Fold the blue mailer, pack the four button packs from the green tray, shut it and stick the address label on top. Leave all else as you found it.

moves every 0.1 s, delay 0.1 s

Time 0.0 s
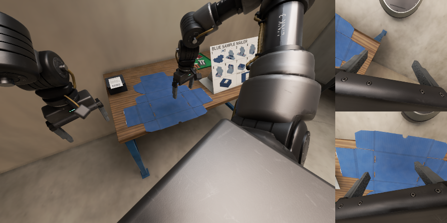C549 R521605377500600500426500432110e567498355 L435588309500600500426500433110e423483252 E457549

hold
R500498500 L500498500
R500493500e500493500 L500493500e500493500
R500486500e500486500 L500486500e500486500
R500479499e500479500 L500479499e500479500
R500474499e501476499 L500474499e500476498
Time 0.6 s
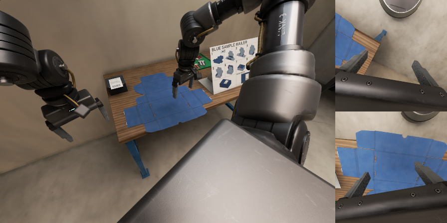C549 R521605377500600500426500432110e567498354 L435587309500600500426500433110e423483252 E457549

R500472499e501474498 L500472499e501474498
R500472500e501474498 L500473500e501475498
R500477500e500477500 L500477500e500477500
R500478500e500478501 L500478500e499478501
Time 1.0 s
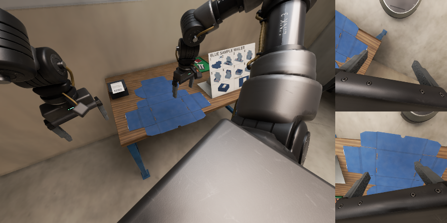C549 R521603377500600500426500432110e567496354 L435586309500600500426500433110e423481252 E457549

R500477500e500477500 L500477500e499477500
R500476500e500476499 L500476500e500476499
R500477500e500477500 L500477499e500477500
R500478499e500478501 L500478499e500478501
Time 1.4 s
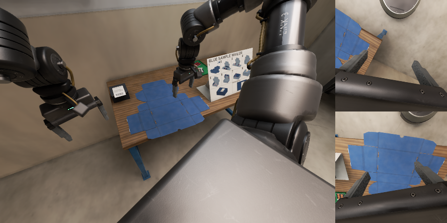C549 R521603377500600500426500432110e567496354 L435586309500600500426500433110e423481251 E457549

R500478500e500477501 L500478500e500477501
R500477500e500476500 L500477500e500476500
R500476500e500476500 L499476500e500476500
R500478499e500478501 L500479499e499478501
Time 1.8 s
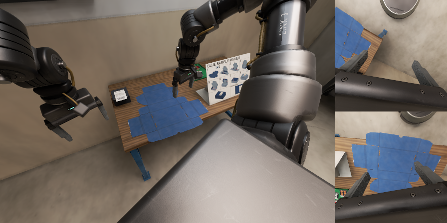C549 R521603377500600500426500432110e567496354 L435586309500600500426500433110e423481251 E457549

R500484499e499482503 L500485499e499482503
L500493499
hold
hold
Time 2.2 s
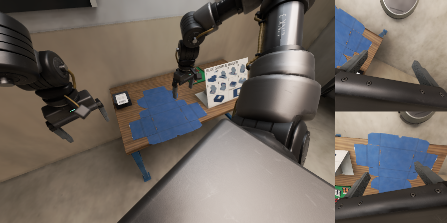C549 R521605377500600500426500432110e567499355 L435588309500600500426500433110e422483253 E457549

L500498501
hold
hold
B500500499
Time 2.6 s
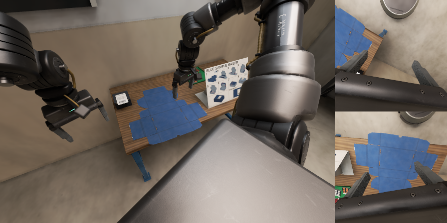C549 R521605377500600500426500432110e567498355 L435587309500600500426500433110e423483252 E457549

B500500495
B500500489
B500500482
B500500475
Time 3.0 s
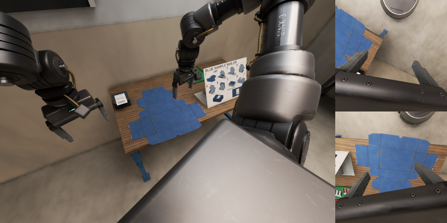C549 R521605377500600500426500432110e568498354 L435587309500600500426500433110e423483253 E457549

B500500468
R501499500 L501500500 B500500461
R501499500 B500500456
B500500451
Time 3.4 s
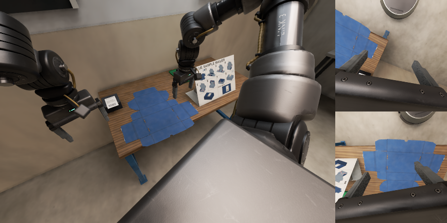C549 R521605377500600500426500432110e569498354 L435588309500600500426500433110e423483254 E457549

R501500499 L501499500 B500500445
R501500499 B500500439
B500500436
L501500500 B500500432
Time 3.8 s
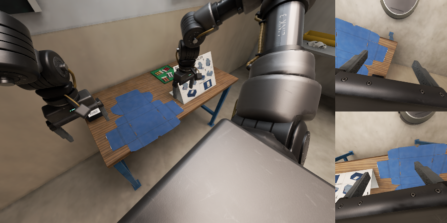C549 R521605377500600500426500432110e568498355 L435587309500600500426500433110e423483252 E457549

B500500426
R501499500 B500500422
B500500420
B500500418
